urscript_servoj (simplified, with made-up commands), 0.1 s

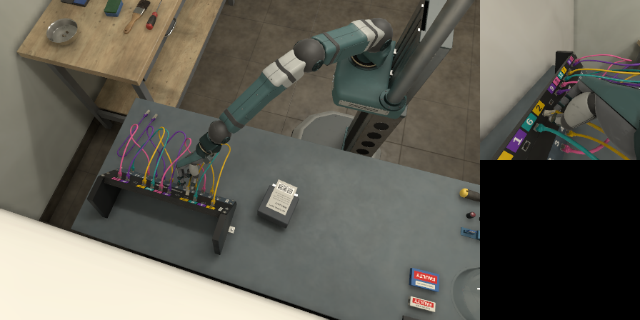R joints -51 63 54 14 65, 549 670 995, -15 68 -71, 99 7 -14, 2, tips 16 34 124, 16 57 126, 6 45 63. Torso joints 672. Base. Camera 215 934 2090, 16 -35 -93, -95 -30 -5
servoj([-0.8957, 1.0956, 0.9471, 0.2379, 1.1358])
rq_move(251)
set_thumb([0.016, 0.034, 0.124])
set_index([0.016, 0.057, 0.126])
set_middle([0.006, 0.045, 0.063])
set_torso([0.672])
set_base([0.000, 0.000, 0.0000])

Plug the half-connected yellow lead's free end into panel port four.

servoj([-0.8950, 1.0941, 0.9672, 0.2031, 1.1217])
rq_move(255)
set_thumb([0.017, 0.042, 0.122])
set_index([0.018, 0.049, 0.123])
set_base([0.000, 0.000, -0.0002])
